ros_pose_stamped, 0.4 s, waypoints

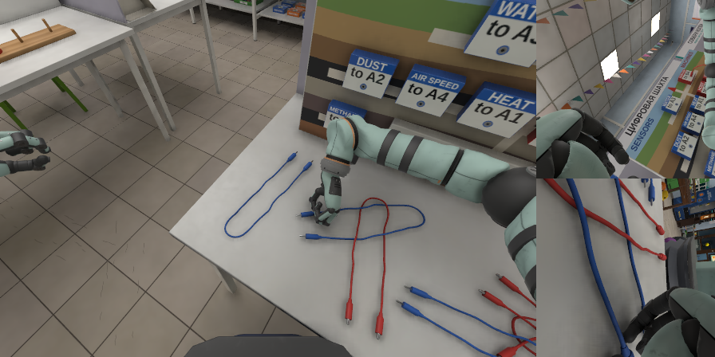R 449 -108 0, -7 49 -87, -99 -15 0, 7, tips 15 25 90, 15 53 91, 5 36 62. L 409 310 261, 54 -68 -50, 4 62 -79, 7, tips 15 -25 90, 15 -53 92, 6 -36 62. Base. Head 0 41. Camera 184 2 504, 59 0 -80, 0 -100 0
right_pose: {position: {x: 0.4488, y: -0.1081, z: 0.0004}, orientation: {x: -0.733, y: 0.629, z: 0.195, w: 0.169}}
right_gripper: {position: 0.0068}
right_thumb: {thumb_x: 0.0147, thumb_y: 0.0254, thumb_z: 0.0902}
right_index: {index_x: 0.0149, index_y: 0.0532, index_z: 0.0913}
right_middle: {middle_x: 0.0053, middle_y: 0.0363, middle_z: 0.0623}
left_pose: {position: {x: 0.4092, y: 0.3097, z: 0.2605}, orientation: {x: -0.108, y: 0.860, z: -0.425, w: 0.260}}
left_gripper: {position: 0.0071}
left_thumb: {thumb_x: 0.0146, thumb_y: -0.0252, thumb_z: 0.0900}
left_index: {index_x: 0.0149, index_y: -0.0534, index_z: 0.0916}
left_middle: {middle_x: 0.0055, middle_y: -0.0364, middle_z: 0.0618}
base: {forward: 0.0000, left: 0.0000, turn_left: 0.000}
head: {pan: -0.001, tilt: 0.721}

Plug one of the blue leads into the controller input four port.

right_pose: {position: {x: 0.4489, y: -0.1083, z: -0.0009}, orientation: {x: -0.733, y: 0.629, z: 0.195, w: 0.170}}
right_gripper: {position: 0.0000}
right_thumb: {thumb_x: 0.0147, thumb_y: 0.0303, thumb_z: 0.0902}
right_index: {index_x: 0.0150, index_y: 0.0472, index_z: 0.0912}
right_middle: {middle_x: 0.0059, middle_y: 0.0364, middle_z: 0.0625}
left_pose: {position: {x: 0.4095, y: 0.3095, z: 0.2607}, orientation: {x: -0.108, y: 0.861, z: -0.424, w: 0.260}}
left_gripper: {position: 0.0073}
left_thumb: {thumb_x: 0.0148, thumb_y: -0.0259, thumb_z: 0.0903}
left_index: {index_x: 0.0153, index_y: -0.0540, index_z: 0.0915}
left_middle: {middle_x: 0.0055, middle_y: -0.0364, middle_z: 0.0620}
head: {pan: 0.002, tilt: 0.721}
